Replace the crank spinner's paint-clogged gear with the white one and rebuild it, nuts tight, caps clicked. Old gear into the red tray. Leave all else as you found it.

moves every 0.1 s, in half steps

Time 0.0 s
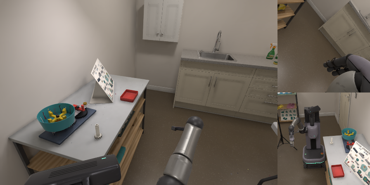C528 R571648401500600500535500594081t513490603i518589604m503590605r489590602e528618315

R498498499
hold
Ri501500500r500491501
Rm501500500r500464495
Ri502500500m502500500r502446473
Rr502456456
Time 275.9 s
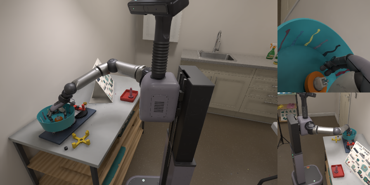C528 R386645434499600500409500459060t513503604i520575605m505576606r492534555e464577486

R501466496
R506434495t500501500e509478511
R528410483500502500500t500506500i499498500m501498499
R557412471500504500500t500502500i500498500m501498500
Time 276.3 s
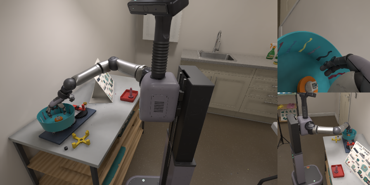C528 R387635433499600500409499459057t513505604i520575605m505575605r492534555e465574487

R589426453500506500500t500505500i500498500m500498500
R611446443t500499500
R621460435501506498500e525474522
R626468433e520478516
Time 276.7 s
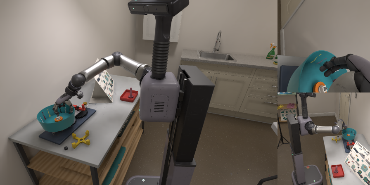C528 R405626424499600500407499462055t513506604i520573605m505573605r492534555e470568492

R624480434501506498500e510486507
R616498438500506500500e501492498
R582544453e489518495
R547590474500504500500
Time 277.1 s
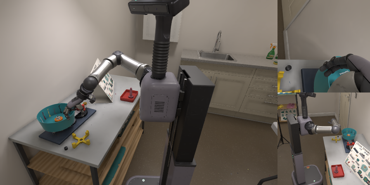C528 R422628415499600501406499465055t513505604i520573605m505573605r492534555e471566493

R518626489
R506638495499504498500
R502636499
R503620497
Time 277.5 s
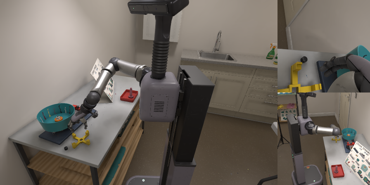C528 R423650414500600500406500467055t513505604i520573605m505573605r492534555e467576490

R502582499
R502544499
hold
R501502498
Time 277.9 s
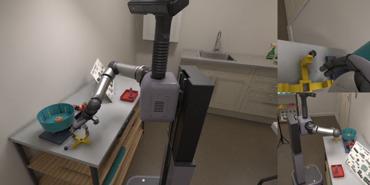C528 R423658414500600500406500467055t513505604i520573605m505573605r492534555e466582488

hold
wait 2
R501518498
R502536499
R503552497
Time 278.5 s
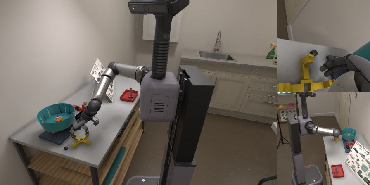C528 R423660414500600500406500467055t513505604i520573605m505573605r492534555e465583487

R503550497
R502536499
hold
R501506498
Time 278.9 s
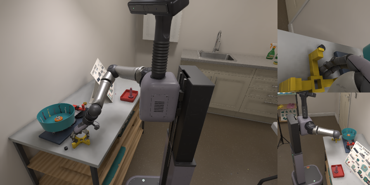C528 R423666414500600500406500467055t513505604i520573605m505573605r492534555e465587486

Rt500505500i500496500m500496500
R501500498i500495500m500495500
Rt500505500i500495500m500495500
Rt500505500i500495500m500495500
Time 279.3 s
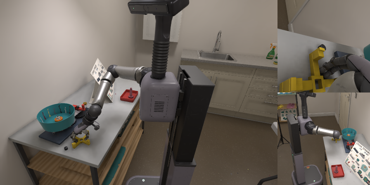C528 R423667414500600500406500467047t513510604i520569605m505569605r492534555e465587486

Rt500504500i500495500m500495500
Rt500504500i500495500m500495500
Rt500504500i500495500m500495500
Rt500504500i500495500m500495500
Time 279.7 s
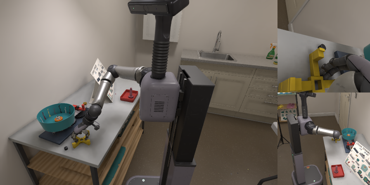C528 R423667414500600500406500467037t513513605i520563606m505563606r492534555e465587486

Rt500501500i500499500m500499500
Rt500506499i500498499m500498499
Rt501512498i499495499m500496498r500500497
Rt501515498i499493499m500494498
Rm500494498
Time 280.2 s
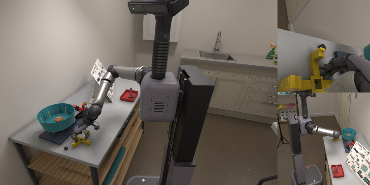C528 R423667414500600500406500467033t513516604i519562605m505562605r492534552e465587486

Rt500509499i500494499m500494499r500500498
Rr500500498
Rr500500498
Rr500500498
hold
Rm499496499r500501498
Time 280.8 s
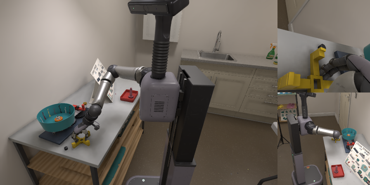C528 R423667414500600500406500467032t513516605i520561605m506561605r492534549e465587486

R501482498502498501500
R501452498
R501416498500496500500t501509498r500501499e511456520
R501388498500496500500
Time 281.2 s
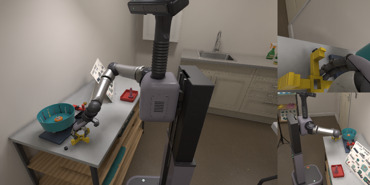C528 R423659414500600500406500466032t513516604i520561605m505561605r492536548e465584487

R502370499500494500500
R503362497500492500500t501510498m500495499
R501360498500492500500t501512498i500494499
R493360502500492500500t501513497i500493499m500494498e528432519
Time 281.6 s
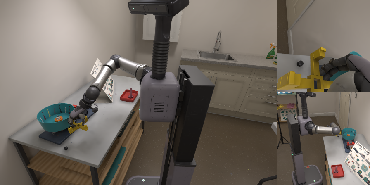C528 R423637414500600500407500462032t513517604i520561605m505561605r492536547e469572491

R475374515500490500500e530446519
R446398536500488500500e528464519
R417430555500488500500e521480514
R399456568500488500500e512494510
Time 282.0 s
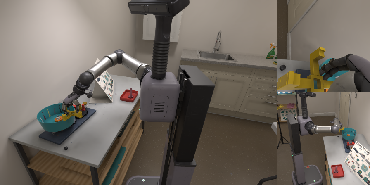C528 R416622419500600500410500457031t513517604i520561605m506561605r492536547e473564494

R389474572500488500500e501504502
R386482575500488500500e488514492
R391498574499488502500
R396522570501486502500
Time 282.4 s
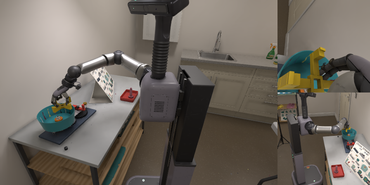C528 R395619433501600500413500450031t513517604i520561605m506561605r492536547e472566494

R419548555501488502500
R448566535501490502500
R477562516
R494540505
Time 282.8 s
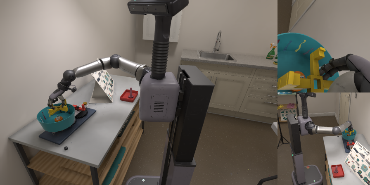C528 R386629439500600500416500446031t513517604i520561605m506561605r492536547e468571491

Rt500510499i500495499m499495499
Rt500508499i500496499m499496499
hold
hold
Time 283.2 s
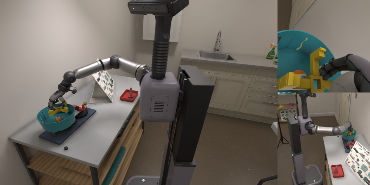C528 R386630439499600500416500446032t513516604i520561605m505561605r492536547e468572490

R494510484504492493500
R490520470506486487500
R488530463509484482500
R489532468509486482500t501510498
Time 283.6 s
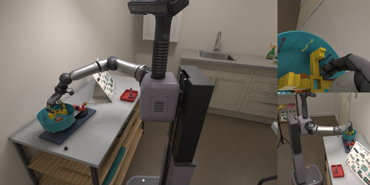C528 R385633436505600503419506441032t513516604i520561605m505561605r492536547e464574486

R492528479509492484500
R495526488507496490500
R498518493e487516482
R501512496
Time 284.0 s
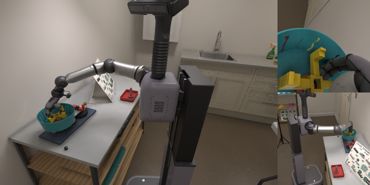C528 R384638433512599508422514439032t513516604i520561605m505561605r492536547e460576480

R504506499
R506500502
R508500502
R508498502500498500500
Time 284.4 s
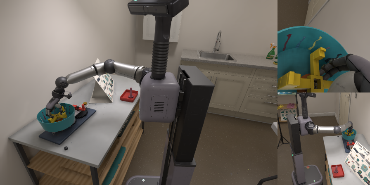C528 R385639434512599508422514439032t513516604i520561605m505561605r492536547e460577480

R506498500498494501500
R506500500496490505500
R504500501495502509500t500508499
R504500501494516515500
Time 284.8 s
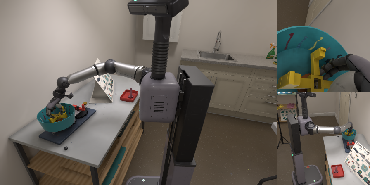C528 R385639434510599506424512436032t513517604i520561605m505561605r492536547e461577482

R504502499491514516500
R504502499489502516500
R502500499493494510500
R501500498
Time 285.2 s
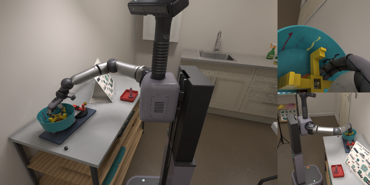C528 R385640434502600501421502439032t513516604i520561605m505561605r492536547e464577485

hold
hold
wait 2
R502504499
R503512497t500507499i500497500m500497499
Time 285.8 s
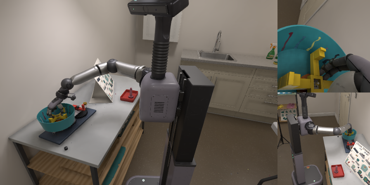C528 R385640434501600501421501438032t513516604i520561605m505561605r492536547e464578486

Rt500502500i500499500m500499500
Rt500499500i500501500m500501500
Rt500498500i500502500m500502500
Rt500497500i500504500m500504500
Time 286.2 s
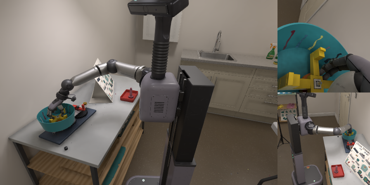C528 R385642434501600501421501438036t513514604i520563605m505563605r492536547e464578485

Rt500496500i500505500m500504500
Rt500490500i500510500m500510500r500499503
Rt500492500r500499504
Rr500499504
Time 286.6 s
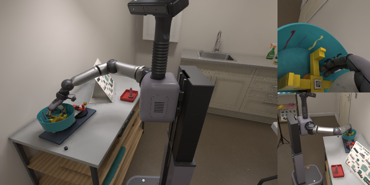C528 R385642434501600501421501438054t513506605i520572605m506572605r492535550e464578485

Rr500499505
hold
Rr500499503
hold
hold
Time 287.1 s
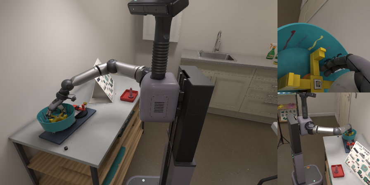C528 R385641434501600501421501438056t513505604i520573605m506573605r492534555e464578485

R504468495
R508438488500504500500t500504500i500496500m500496500
R524418461499508502500t500512500i500488500m500488500e507456506
R543420431499512502500t500505500i500498500m500498500e508448502
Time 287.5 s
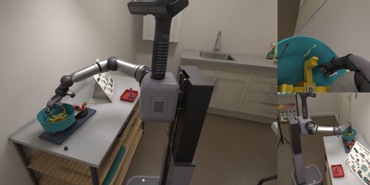C528 R387633431501600500420501440043t513511605i520566605m506567605r492533555e464574486

R561442405500514500500i500498500m500498500e500454492
R572466390500516500500t500503500i500496500m500496500
R577486381500516500500i500495500m500495500
R577498379500516500500t500504500i500495500m500495500
